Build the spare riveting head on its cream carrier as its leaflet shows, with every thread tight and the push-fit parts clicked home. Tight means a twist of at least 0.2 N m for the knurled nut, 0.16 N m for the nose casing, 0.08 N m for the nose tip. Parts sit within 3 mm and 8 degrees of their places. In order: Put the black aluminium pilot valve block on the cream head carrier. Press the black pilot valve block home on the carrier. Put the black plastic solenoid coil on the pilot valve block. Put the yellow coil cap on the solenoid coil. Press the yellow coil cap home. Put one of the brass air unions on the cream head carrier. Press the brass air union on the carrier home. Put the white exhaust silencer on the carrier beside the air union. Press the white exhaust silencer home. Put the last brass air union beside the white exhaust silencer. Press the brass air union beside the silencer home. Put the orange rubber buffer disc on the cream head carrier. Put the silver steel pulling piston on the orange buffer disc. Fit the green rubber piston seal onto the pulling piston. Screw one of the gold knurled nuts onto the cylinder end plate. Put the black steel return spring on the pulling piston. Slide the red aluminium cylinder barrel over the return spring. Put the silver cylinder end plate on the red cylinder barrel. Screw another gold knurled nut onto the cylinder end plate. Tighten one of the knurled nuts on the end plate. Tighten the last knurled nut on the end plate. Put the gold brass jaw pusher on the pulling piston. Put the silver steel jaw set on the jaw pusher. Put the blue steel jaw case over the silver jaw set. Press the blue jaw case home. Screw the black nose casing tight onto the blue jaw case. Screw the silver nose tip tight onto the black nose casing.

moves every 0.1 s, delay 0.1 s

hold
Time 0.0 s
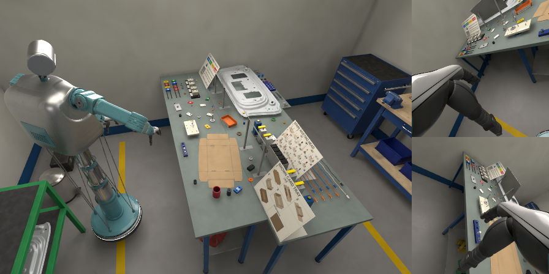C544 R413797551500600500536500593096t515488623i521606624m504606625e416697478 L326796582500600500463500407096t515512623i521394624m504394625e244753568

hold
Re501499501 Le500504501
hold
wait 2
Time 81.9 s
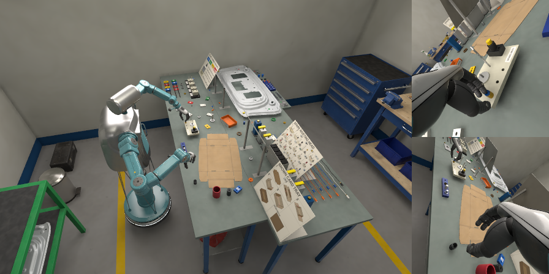C544 R479808500499600500550501587045t515517625i524576625m506577625e416771432 L457852675502600499404503527017t515470624i523440624m506436625e370771690

L496492502
L498491501i501495502
Li501499500
Li500501500
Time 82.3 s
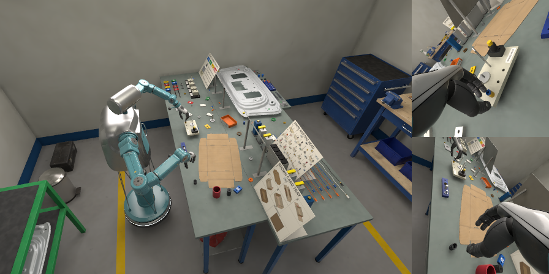C544 R479808500499600499550501587045t515517625i524576625m506577625e416771432 L456849675500600499404501527020t515470624i524434626m506436625e369770691

hold
hold
hold
L500495499
L500491496t500502500i500499499m500498500e499494501
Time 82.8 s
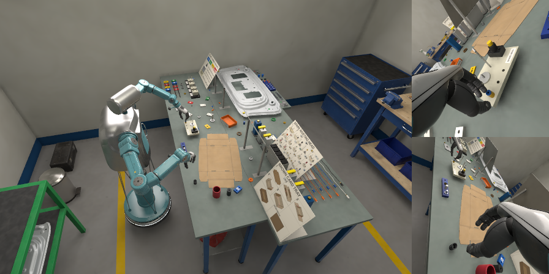C544 R479808500499600499550501587045t515517625i524576625m506577625e416771432 L456848675501600499404501527020t515470624i524435626m506436625e369770691

L501489488500498500500e499491501
L502489478500496500500i500499500
L502492465500494500500
L503496454500493500500
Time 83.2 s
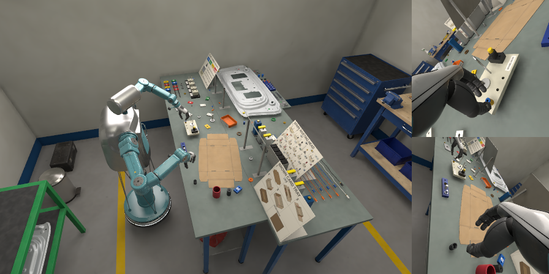C544 R479808500499600499550501587045t515517625i524576625m506577625e416771432 L457844666500600500402501522023t515472624i524434625m506434625e370767691

L503501446500491501500
L503503443500490500500
L504503443500490499500
L504503443500490499500
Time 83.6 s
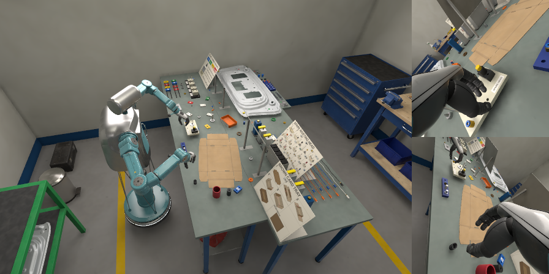C544 R479808500499600499550501587045t515517625i524576625m506577625e416771432 L458845643500600500400500509023t515472624i524434625m506434625e379772688

L504504442500490500500
L504504442499490500500e542516475
L504504442499490500500e543517470
L503504442500490500500e544518464
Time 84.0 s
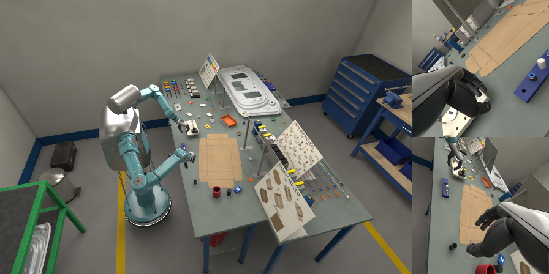C544 R479808500499600499550501587045t515517625i524576625m506577625e416771432 L459847619500600500400500495023t515472624i524434625m506434625e396779678

L503504442500491500500e542519459
L503503443500491500500e539518455
L503503449500491500500e532516455
L502503456500493500500e525514459
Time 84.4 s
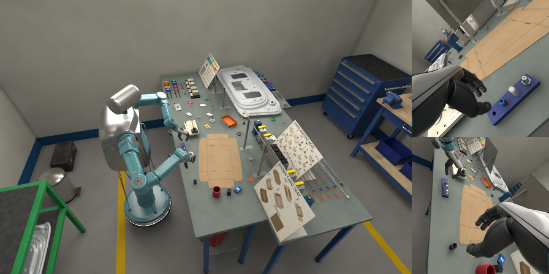C544 R479808500499600499550501587045t515517625i524576625m506577625e416771432 L461848596500600500402500481023t515472624i524434625m506434625e412787660

L502502469500495500500e516509469
L500502480500497500500e510506480
L500500490
L500501497
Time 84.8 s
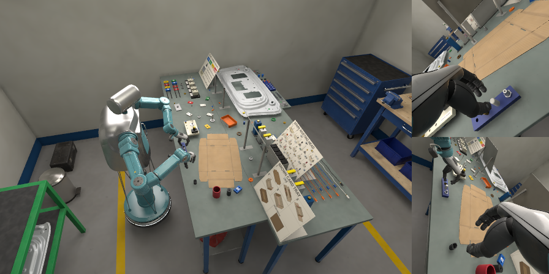C544 R479808500499600499550501587045t515517625i524576625m506577625e416771432 L461849586500600500403500476023t515472624i524434625m506434625e417790650

L501500500500500500500
hold
hold
L500506501
L500512501
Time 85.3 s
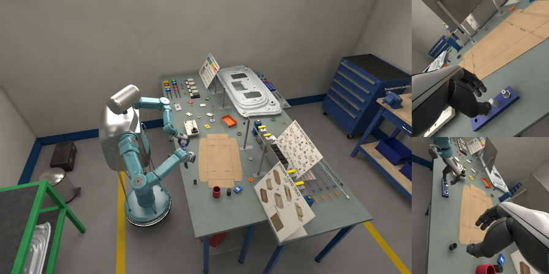C544 R479808500499600499550501587045t515517625i524576625m506577625e416771432 L461849586500600500403500476023t515472624i524434625m506434625e417790650

L500520501
L500525501t500498500i500503500m500502500
L500522501t500496500i500505500m500504500
L500514500i500505500
